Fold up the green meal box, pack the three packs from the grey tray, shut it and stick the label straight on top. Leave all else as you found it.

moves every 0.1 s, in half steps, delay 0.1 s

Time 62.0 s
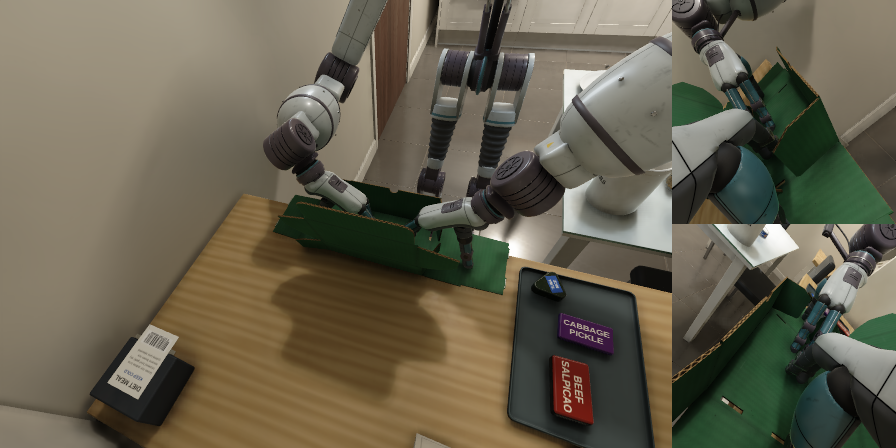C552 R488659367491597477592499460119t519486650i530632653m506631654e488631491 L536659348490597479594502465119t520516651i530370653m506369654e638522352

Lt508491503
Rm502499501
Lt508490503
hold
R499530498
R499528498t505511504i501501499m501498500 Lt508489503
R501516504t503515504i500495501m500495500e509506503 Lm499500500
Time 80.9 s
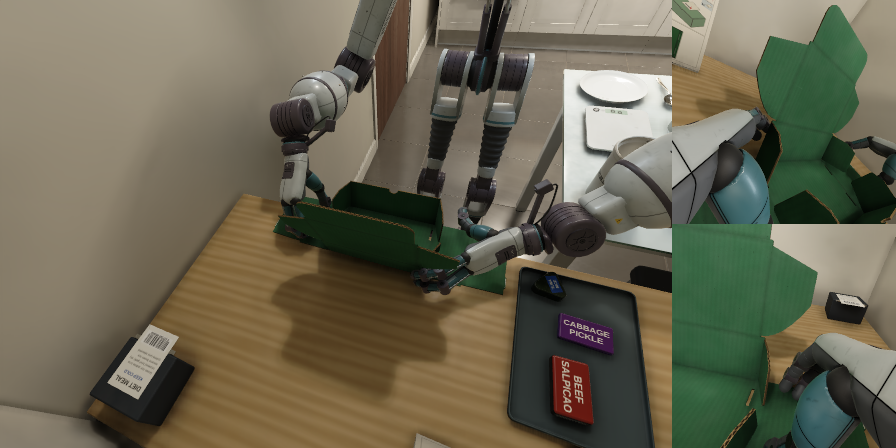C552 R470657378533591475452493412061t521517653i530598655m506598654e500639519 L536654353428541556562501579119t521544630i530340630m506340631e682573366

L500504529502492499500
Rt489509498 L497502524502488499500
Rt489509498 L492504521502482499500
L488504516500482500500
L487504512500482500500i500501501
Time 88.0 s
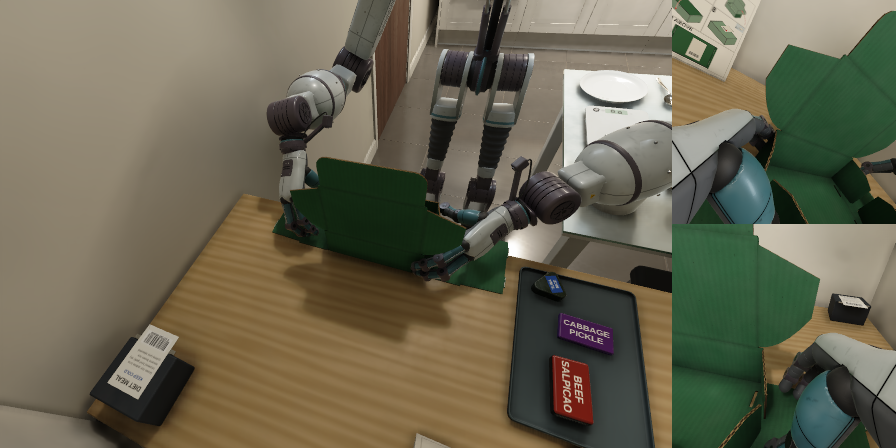C552 R472653378538589474454494412063t521516653i530598655m504601655e499639520 L533652355416540537540500592119t521524646i530355643m505357647e694607395

R523502506496498487500m502497499
R524504497 Lt500498501
R524504491
R524506491
R524506491 L501506502
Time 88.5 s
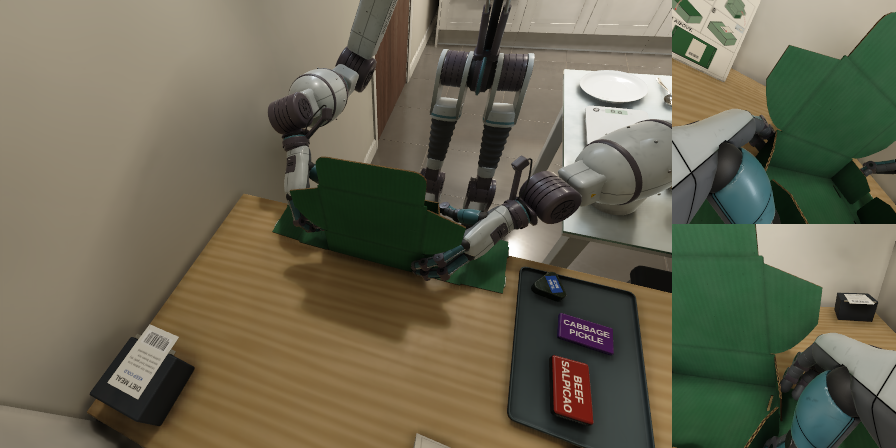C552 R478652378545585472454495411060t521518653i530598655m506598654e502640520 L533652355416540536540500592119t521523646i530356643m505358647e694607395

R525506493t501500500 Lt501499500
R517504495
hold
hold
hold
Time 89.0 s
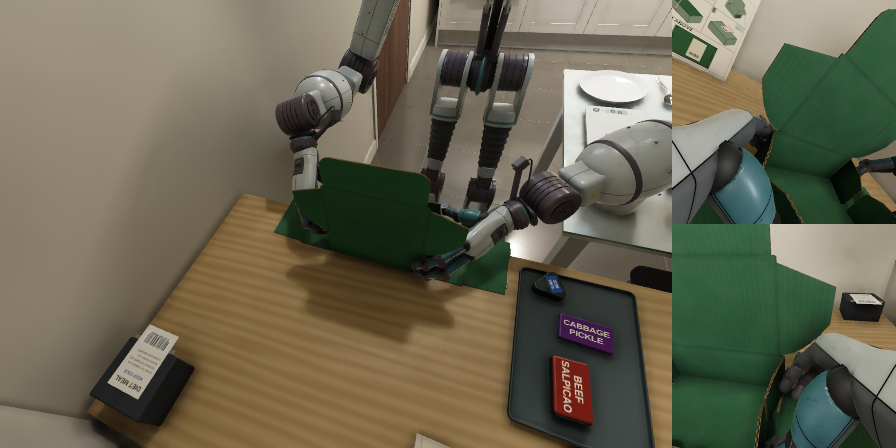C552 R481652376545585472454495411060t521518653i530598655m506598654e503640519 L533653356416540536540500592119t521523646i530355643m505358648e694607395

Lt500498501i500501501
Rt502500499 Lt500493503i500504502m500504501
Lt500487504i500508503m500506501
hold
hold
Lm500506501
Rt501499501
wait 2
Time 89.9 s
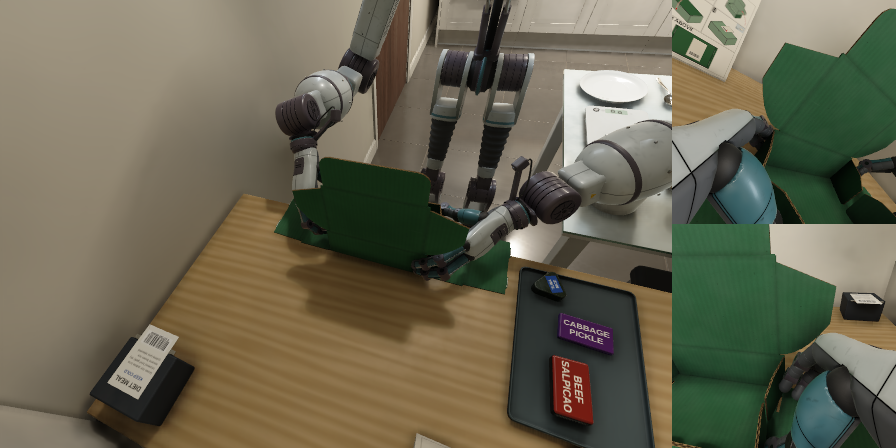C552 R481652377545585472454495411060t521518653i530598655m506598654e503640520 L533653356416540536540500592119t522519647i530359644m506360648e694607395

R481502508 L499504502499500498500
R463500515
R450486521
R454470520t499500500e475488505
R465454515 L500502500
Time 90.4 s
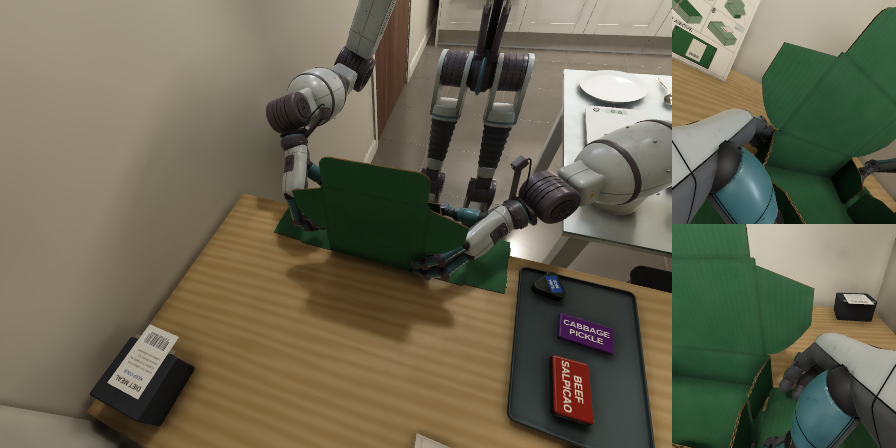C552 R473649380545585472454495411060t522517653i530598655m506598654e498638521 L533653356416541536540500592119t522519647i530359644m506360648e694608395

R481450508
R490466503
hold
hold
Lt498491503m500506502
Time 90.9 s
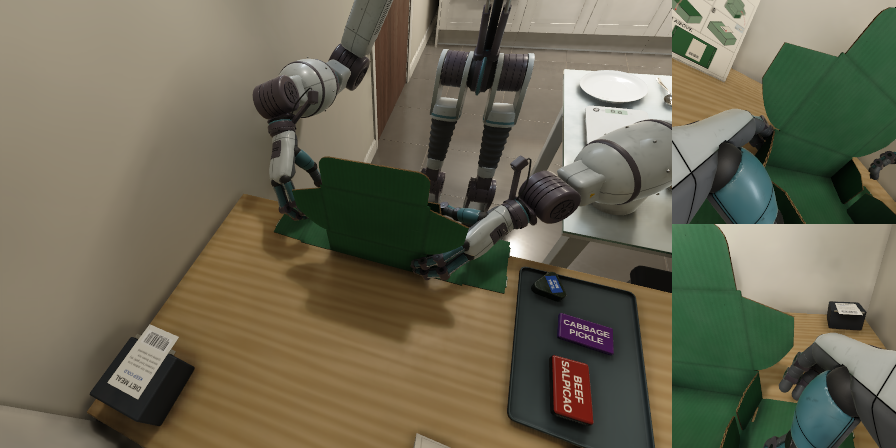C552 R470643381545585472454495411060t521517653i530598655m506598654e495637521 L533653356416541536540500592119t522520647i530359644m506360648e694607395

hold
hold
hold
R501498502
R501496504
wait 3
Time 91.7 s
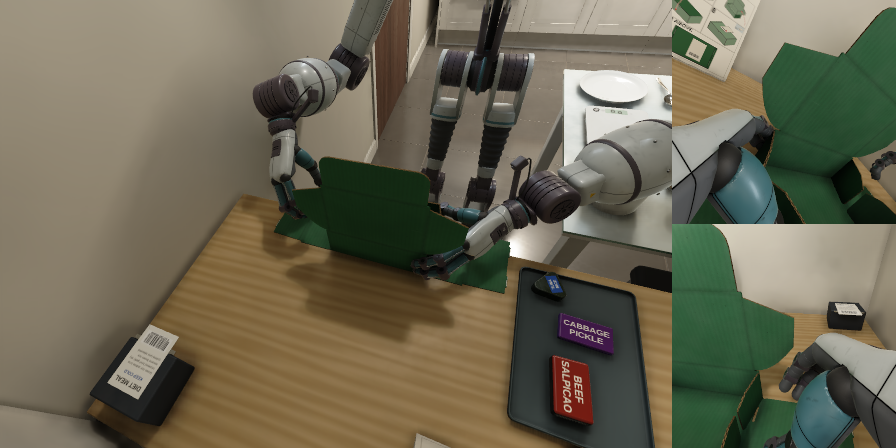C552 R471642382545585472454495411060t521517653i530598655m506598654e495637521 L533653356416541536540500592119t522520647i530359644m506360648e694607395

R489504518501514496500
R477506536499530490500
R467508558500544485500
R462508568500552485500
R458510577499556484500
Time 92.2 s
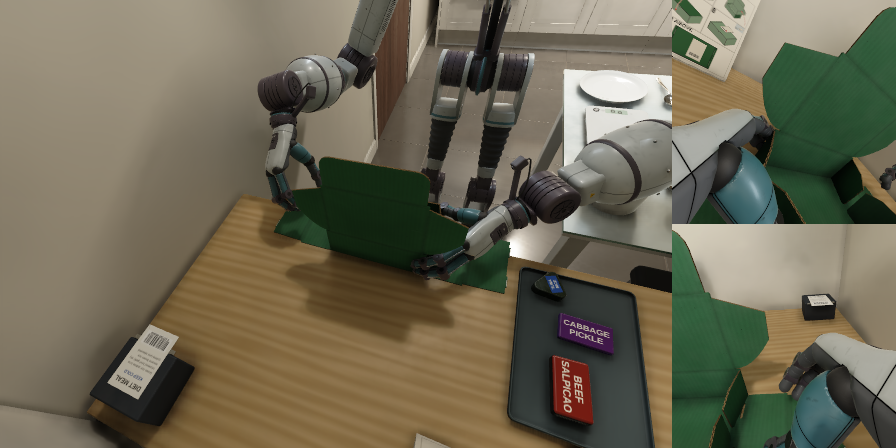C552 R464643391543581460432500426060t521517653i530598655m506598654e506640529 L533653356416541536540500592119t522520647i530359644m506360648e694607395

R461512578499556484500e601526531
R463512580501556483500e602524520
R465514579501558483500e583514528
R466516577501558483500e556500548
R472520573499558484500e537492556
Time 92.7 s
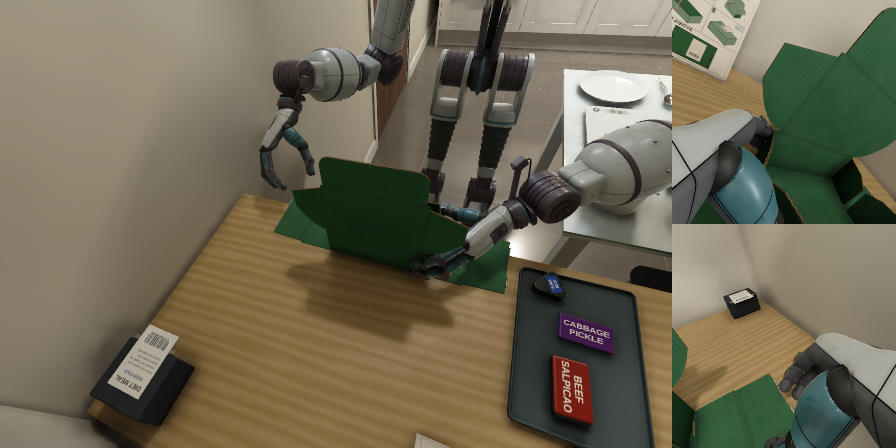C552 R455646409531575441407513467060t521517653i530598655m506598654e527644538 L533653356416541536540500592119t522520647i531359644m506360648e694608395

R479528556496556480500e536494546
R487548539496556478500e542498529
R495556518493554477500e545502510 Lt498490503i499505503
R500564508491554476500e548504498
R506570505489554476500e546506493
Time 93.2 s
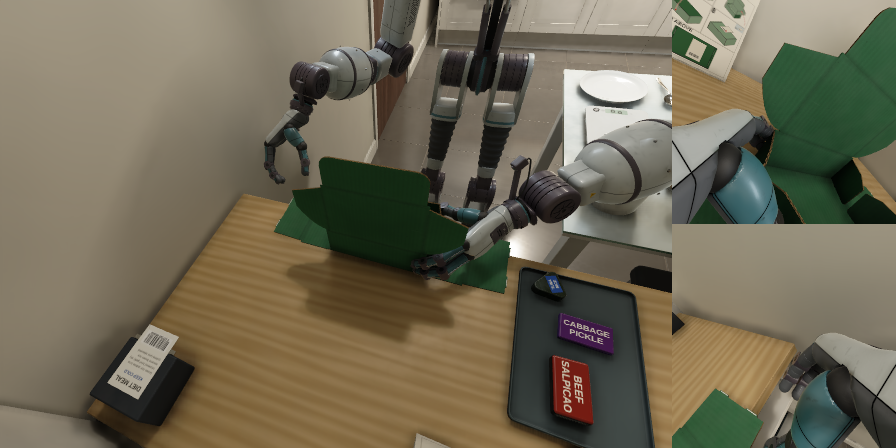C552 R451656418513567427406531511060t521517653i530598655m506598654e537644544 L533653356416541536540500592119t522520647i530359645m506360648e694607395

R506572505489554476500e542506488
R509572502491552476500e540508482
R509564495491550478500e530508474
R503548482493538483500e505506474
R493530469495526489500e476506476
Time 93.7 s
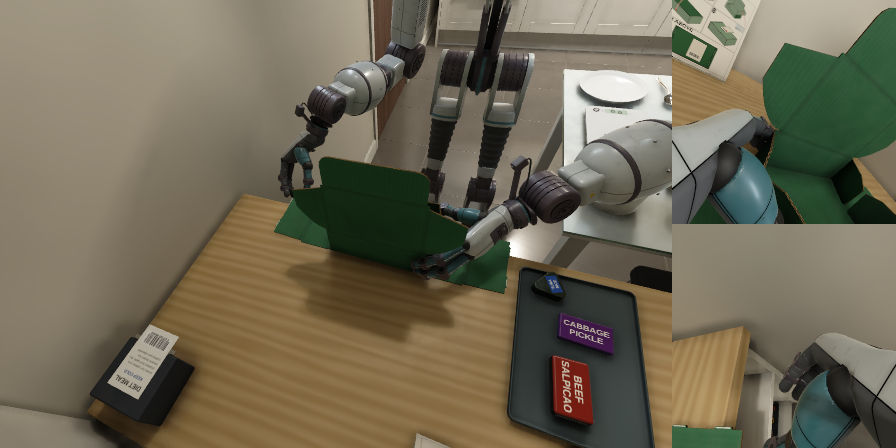C552 R452672417493559420425550544060t521517653i530598655m506598654e545645540 L533653356416541536540500592119t522520647i530359645m506360648e694608395

R483510455498512494500e445502477
R483498455e426498484
R484466467502502499500e411490503
R492446488e426488511
R500426494e451492504
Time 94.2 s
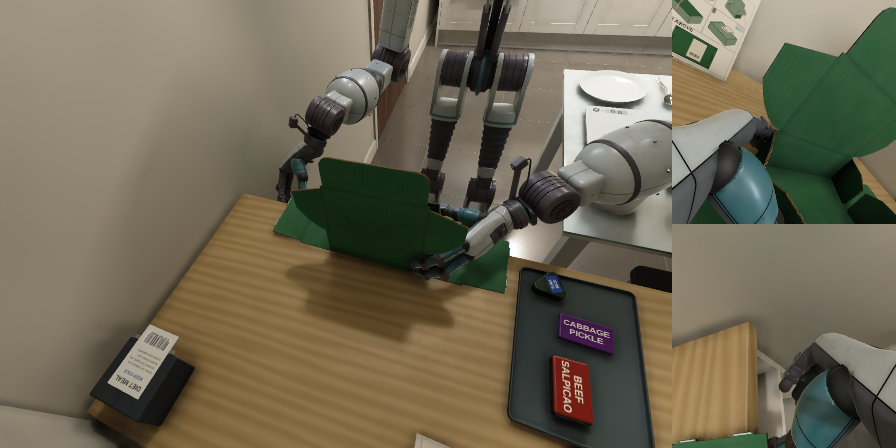C552 R448668409489559420430552548060t520518653i530598655m506598654e529644538 L533653356416541536539500592119t522520647i530359645m506360648e694608396

R506422492503496503500t501500500e474498489
R511424486505488511500e483500484 Lt498491502i500505502
R509424481510476518500e469496495
R512426476511468524500t502500500e443486506
R514428471512462526500
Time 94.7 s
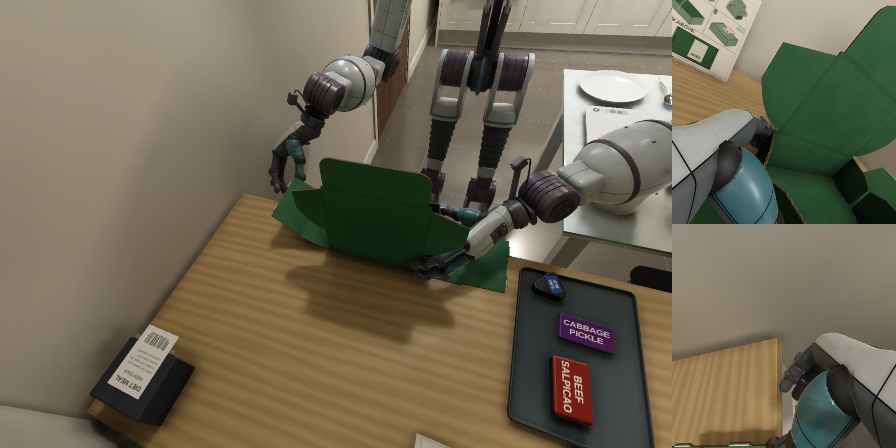C552 R450650406492562422418541541060t520518653i530598655m506598654e520643537 L533653355416541535539501592119t523520647i530358645m506360648e694609397

R519434467514462525500 Lt496490503i500507503m499506502
R525436464515464523500
R528444462514468521500e430478487
R528454467511472516500t503499500e440480487
R517474478507484508500e462488490
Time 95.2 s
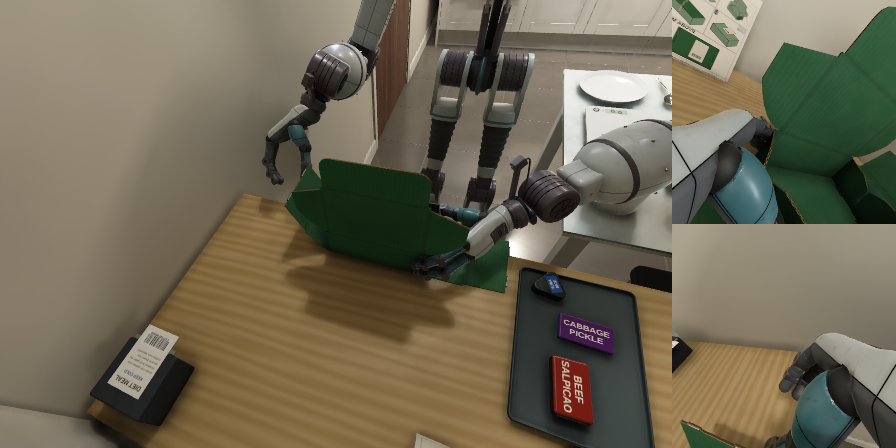C552 R457635398501570429404520518060t522518653i530598655m506598654e503638536 L533653355416541535539500592119t522520647i530359645m506360649e694609397

R506490492e486496496
R501498498500498500500e498500499
Rt500499500 Lt497491502i500505502
hold
R500498500 L500500500500500500500
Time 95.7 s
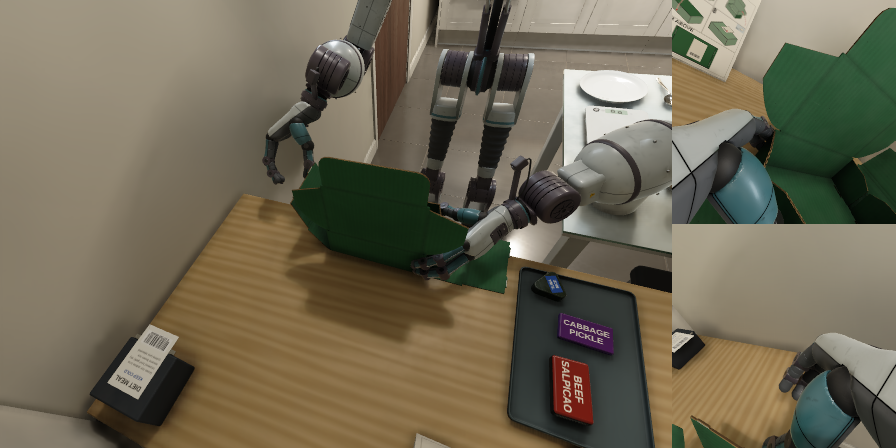C552 R458634397502571430403519516060t523518653i530598655m506598654e501637535 L533653356416541536539500592119t521520647i531359645m506360649e694608395

R500498500t499499500
L500500500
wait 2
Lt499491503
Rt499499500
hold
L500500500
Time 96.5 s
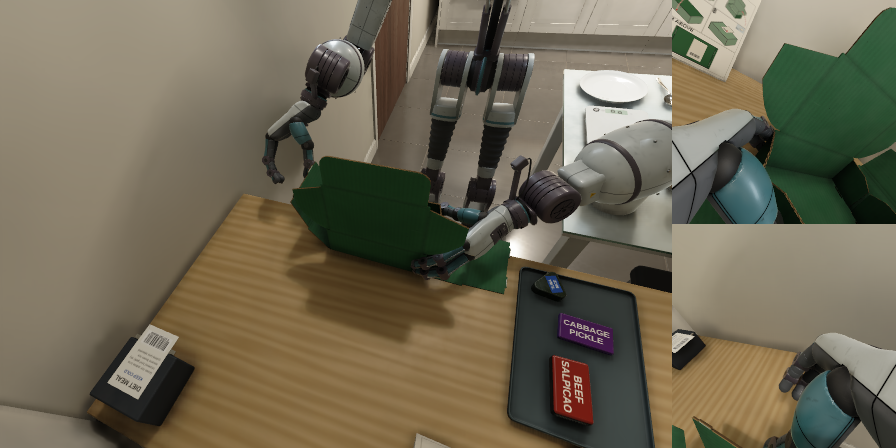C552 R458634397502571430403519516061t521517654i530598655m506598654e501637535 L533653356416541536539500592119t520521647i530359645m506360649e694608395

hold
Rt500499501
hold
Lt500492503i500504502m500504501
R503498497502498501500 Lt500497501i500501501m500502500
R507496494502496501500 Lt500500499i500499500m500499500
R508494491503496503500t501500499 Lt500500499i500499499m500499499
R508494491503496503500 Lt500501499m500499499
R507492489503496503500 Lt497501500i500500499m500499499
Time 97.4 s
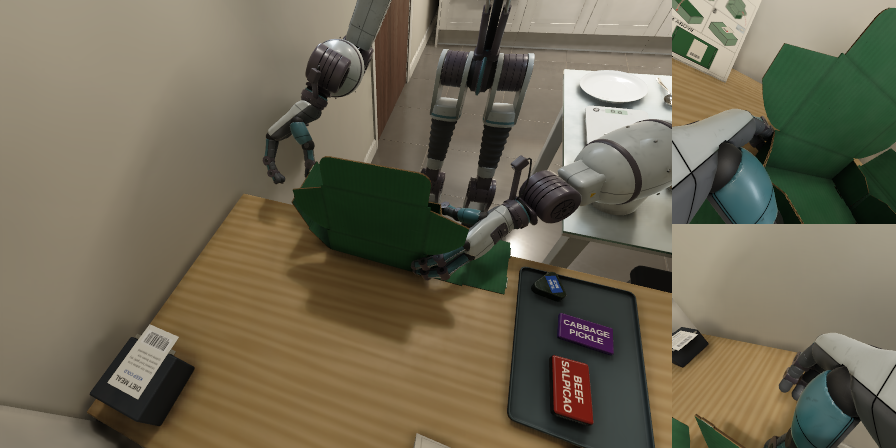C552 R459633396503572431402517514060t521518654i530598655m506598654e499637534 L533653355416541536539500592119t521522646i530357644m506359648e694608396

R508492491502494501500 Li500499499m500499499
R505496494502496501500 Lt498501500
R501498498
hold
Lt501500500
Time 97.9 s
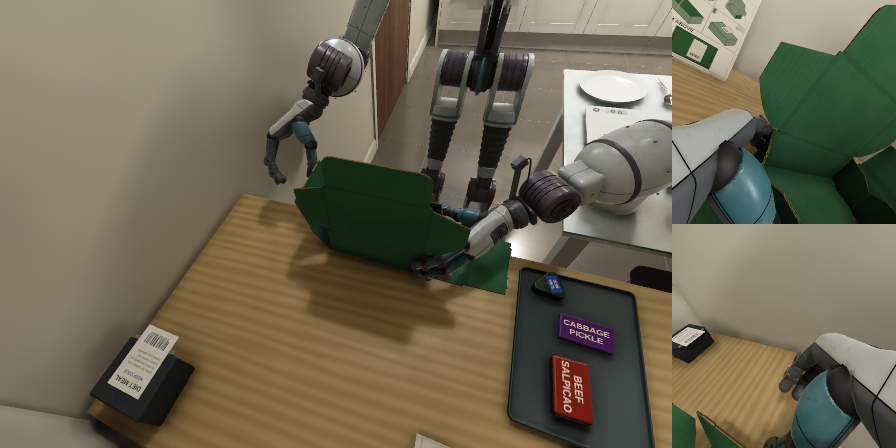C552 R460632394504574432402515511060t521518653i530598655m506598654e498637533 L533653356416541536539500592119t518524645i530356643m506358647e694608396

Lt502499500i501501500
Lt502499500
Lt502499500
R502500499 L502498501
R502498499 L504496501500502500500t501499500
L504496501
hold
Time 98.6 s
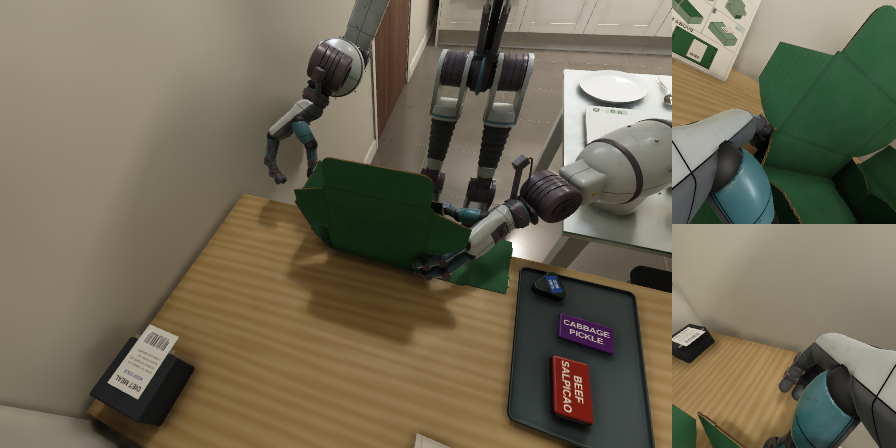C552 R460631394504574432402515511060t521518653i530598655m506598654e498637532 L534652355416541536540500592119t521523645i531356643m506358647e695606395

hold
Li500501501
hold
L498500501t499502499i499499499m500498499
L496504501
Rt500499501 L496506501t498502499
R500500500
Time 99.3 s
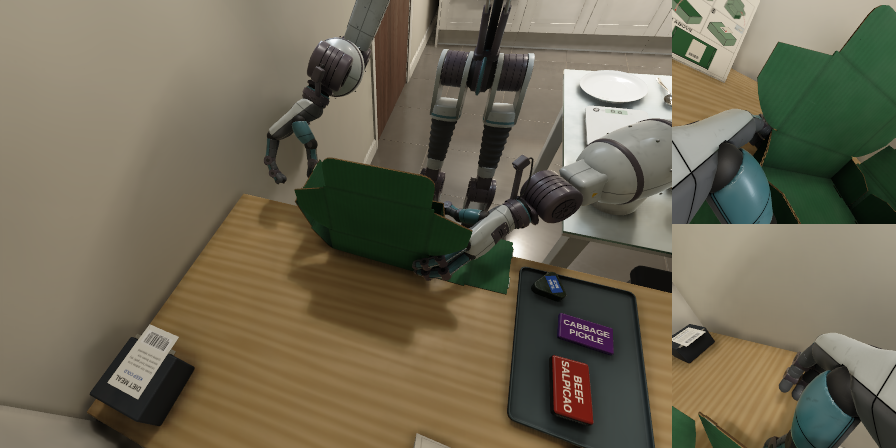C552 R460632394504574432402515511060t521518653i530598655m506598654e498637532 L533653356416541537540500592119t520525644i530355642m506356646e694607395

R504498499
R509496495502500499500 Lt501500500
R514494492
R514494492504498501500t500500499 Li501500500
R514494492 Lt500499500
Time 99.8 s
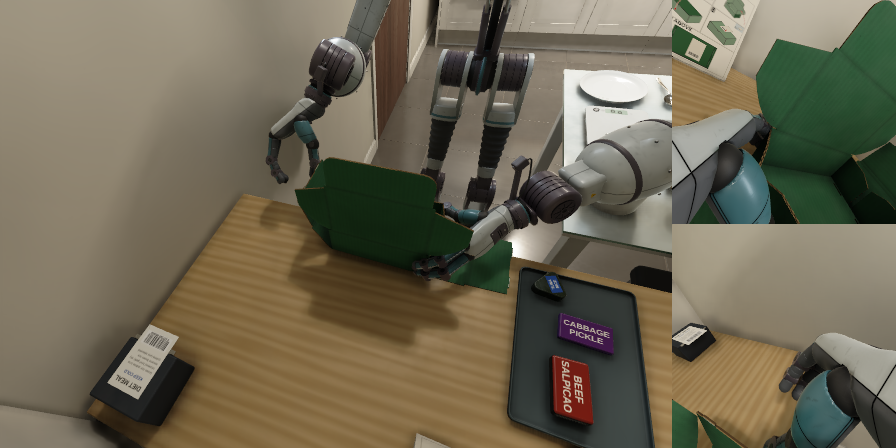C552 R462631393504575433402515511060t521517654i530598655m506598654e498637530 L533653356416541537540500592119t520526644i530355642m506356646e694607395

R514494492502498501500t500500499
R514494490502498501500e493500483 Lt500498501
R513494488505498503500e489498483
R511494486504498501500 Li500500501
R511492486504498501500 Lt500498501
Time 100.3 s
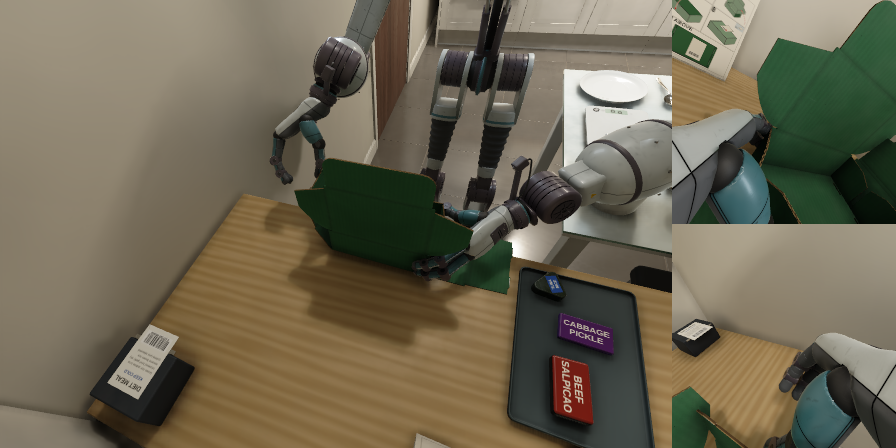C552 R465629391504577436401513510060t521518653i530598655m506598654e497637526 L533653356416541537540500592119t520525644i531354641m506356646e694607395

R509496489504498501500
Li500502501
hold
Rt500499501
hold
R501498498500498500500 Li500502501
R507496488502496499500t501500500 Lt501498501
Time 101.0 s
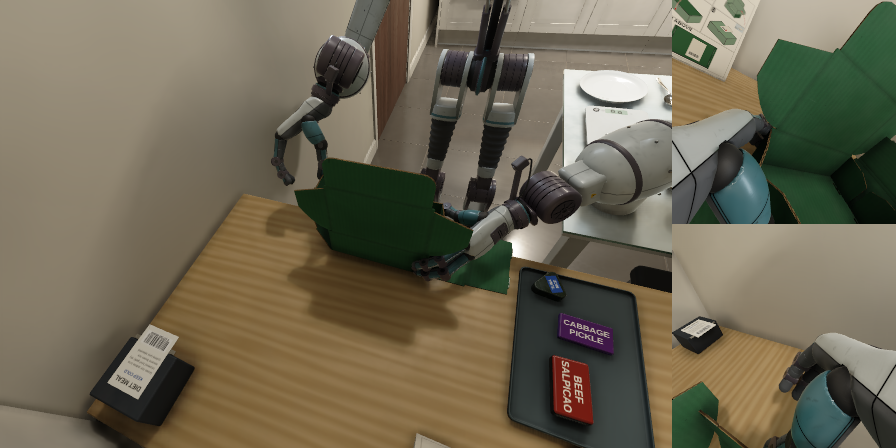C552 R467628389505578437401513509061t521517654i530598655m506598654e496637524 L533653356416541537540500592119t520524644i531354642m506356646e694607395

R514492475504494501500 Lt501498500
R519490467507492502500 Li499503500
R524492468509492503500
R524492470509494502500
R527494471509494502500e491496457
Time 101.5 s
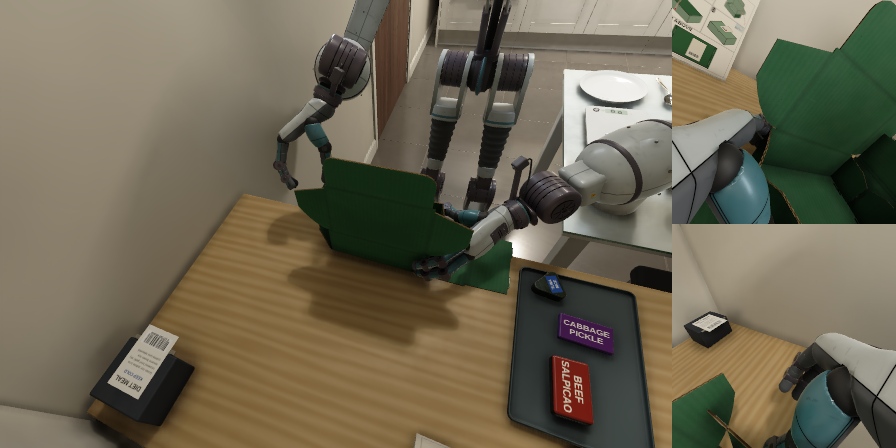C552 R471627383507581442401511504060t521518654i530598655m506598654e494637514 L533653356416541537540500592119t521523644i530356642m506356646e694607395

R529496473507498502500e496498457
R532500476507500502500 Lt500500501i500500501
R536504479505502503500 Li501500501
R534504480
R534510482502502501500 Lt500499500
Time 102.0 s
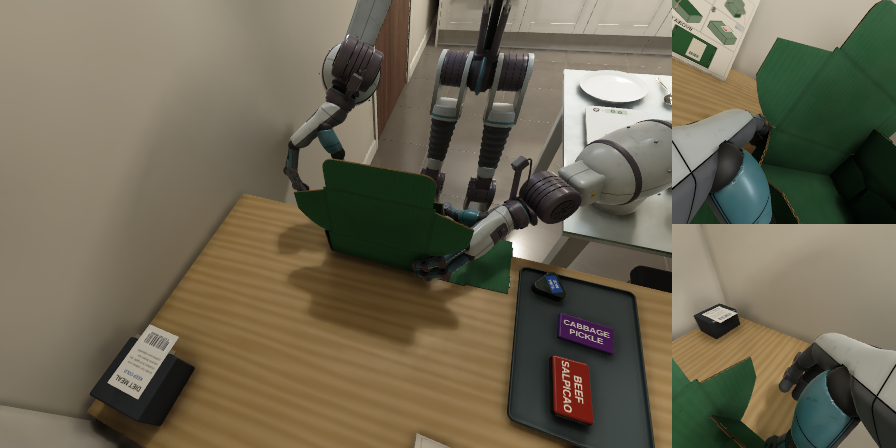C552 R478627377506584446400509503059t521519653i530598655m506598654e495637505 L533653356416541537540500592119t520524645i530355642m506356646e694607395

R532514482502504499500t500498499 Lt499499500
R530516481500506500500t500497499 Lt500499499
R526518482498508501500t500496500e522508481
R517514487
Rt501495501 Lt501500500
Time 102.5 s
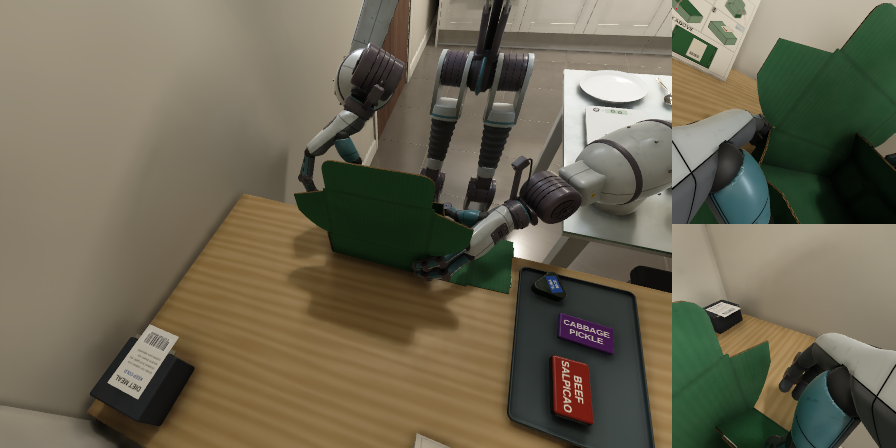C552 R485630373503584446401508508059t521519653i530598655m506598654e500639500 L533653356416541536540500592119t520523644i530355642m506356646e694607395

hold
hold
Li501502501
R505508496500502500500t500498500 Lt500501499i501500500m500499499
R509518489499504498500
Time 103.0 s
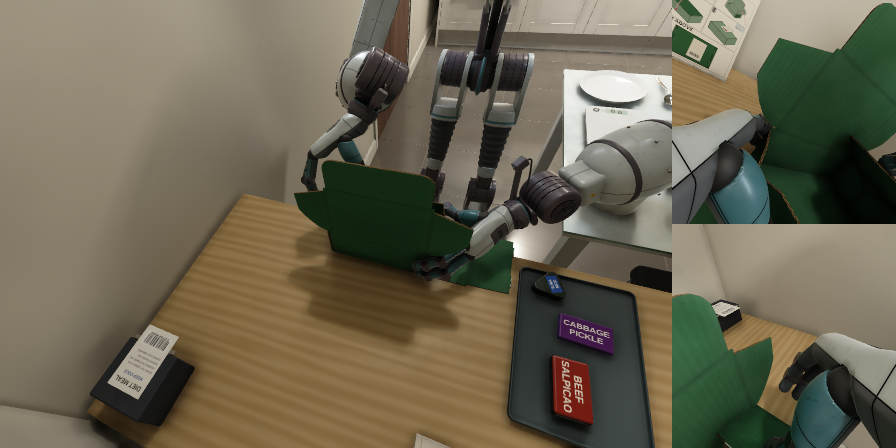C552 R486630373503584446401508508061t522517653i530598655m506598654e501639500 L533653356416541536540500592119t521524644i530355642m506356646e694607395

R511526482499510498500 Li501499499
R510528478498514501500t500499500
R508530477496518501500
R506532477496522501500t500501500 Lt500501500
R502532479496522501500e532506474 Lt501502500
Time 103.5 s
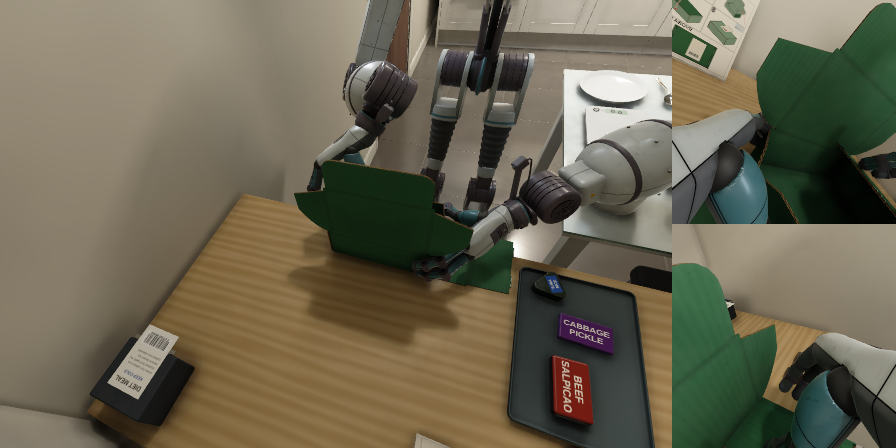C552 R488637368498583444402510518062t522516653i530598655m506598654e509642495 L533653356416541537540500592119t520524643i531353641m506355645e694607395

R500532479496522501500e528504475
R498526486498518501500 Lt500501501
Rt499501500 Li499500500
Rt499502500
hold
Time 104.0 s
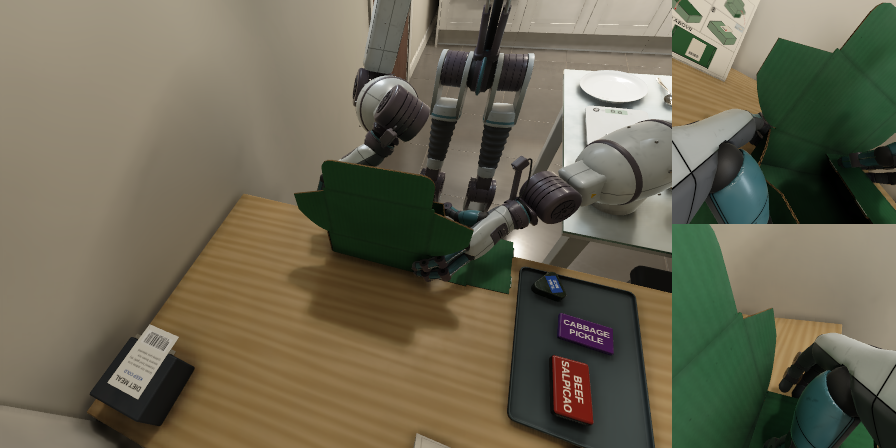C552 R487642365490582444406510531062t522516653i530598655m506598654e513642492 L533653356416541537540500592119t520527643i531353641m506355645e694607395

hold
R499502498
R499504498499500502500t499503500i500497500m500497500
R501508498498500507500t500505500i500495500m500495500
R501514498498502513500i500495500m500495500
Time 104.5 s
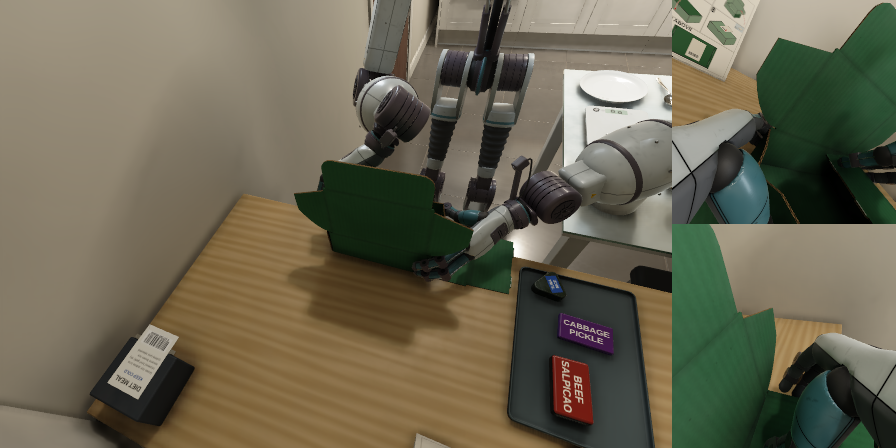C552 R487642365489582443405509531058t521518653i530597655m506597654e513643492 L533653356416541537540500592119t520527643i530353641m506355645e694607395

R499516496496502516500t500504500i500495500m500495500
R497516497496502516500t500504500i500501500m500501500 L500500500t500499500
R495516497496502516500t500504500
R493516498494502516500t500505500
R494516500494502516500t500505500
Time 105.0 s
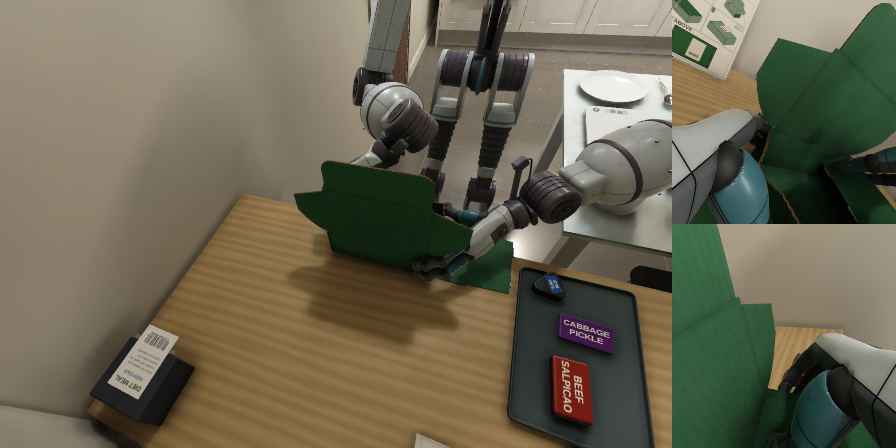C552 R487646364478578441406498533052t522522653i530595655m506595655e513643495 L533653356416541537540500592119t520526643i530353640m506355645e694607395

R494514500496500516500t499505500
R494514500496500516500t499505500 Lt501503499i500499500m500498498
R493514498496502516500t499502500i500498500m500499500e488498510 Lt501504499i500498500
R493514498496502516500t499504499i500496500m500498500 Li500499500
R491510498496502516500 Lt500503499i500500501
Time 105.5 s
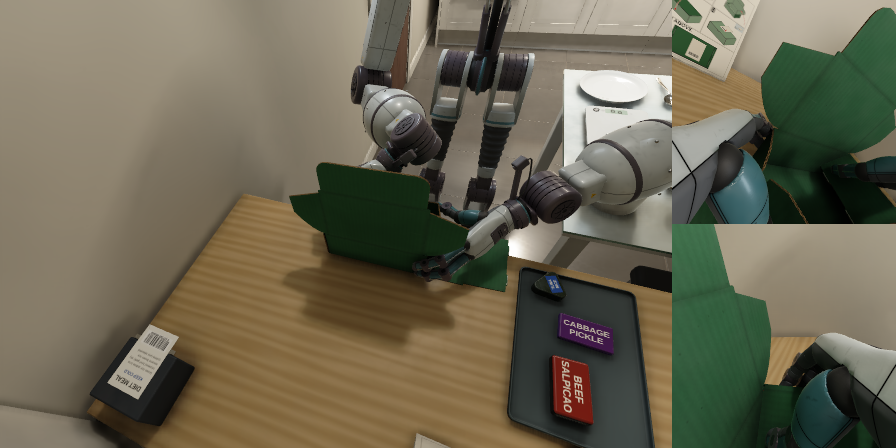C552 R485649364468572439407487534046t522528653i530594655m506595655e511643498 L533653356416541537540500592119t521529643i530352640m506353644e694607395

R494510500496502516500
R494510500496502514500t500504499i500496499m500497499 Lt500501499i500501502
R494510500
R492506500m500498500
R492504500t500503500i500497500m500499500
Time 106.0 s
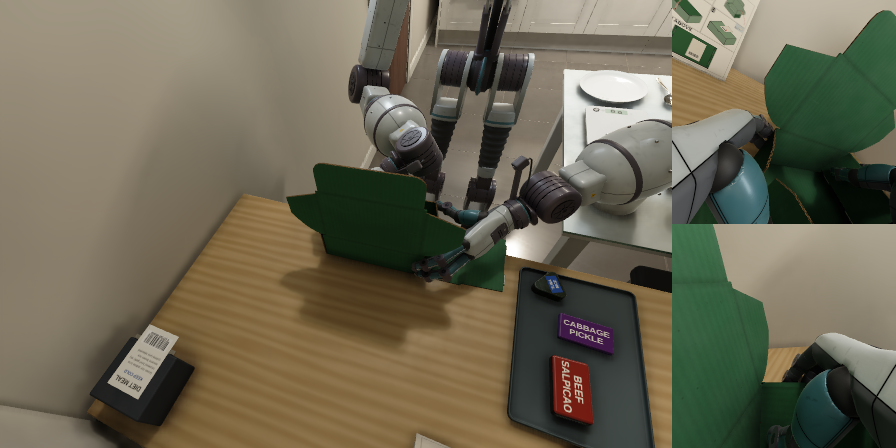C552 R483650364460567437409479535039t522531652i530590654m506591654e510643499 L533653356416541537540500592119t521531642i530352642m506353643e694607395

R492504502t500504500m500499500 Li500501500
Rt500505500i500496500m500498500
Rt500507499i500495500m500497500
Rt499508499i500494499m500497500
Rt499506499m500497500
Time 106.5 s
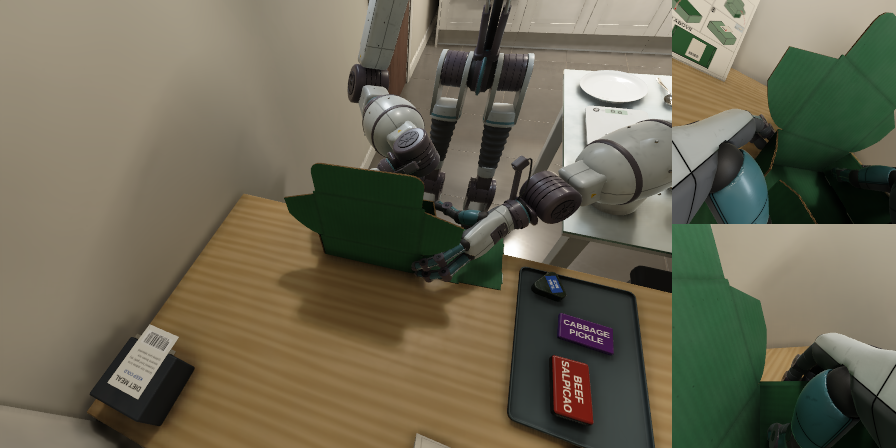C552 R482651364460567437409479535034t523534653i530589655m506589654e510643500 L533653356416541537540500592119t521531641i530353642m506353643e694607395

Rt499504499
Rt500504499i499495499
Rt500505499i499494499m500499500
hold
Rt500503500i500495500
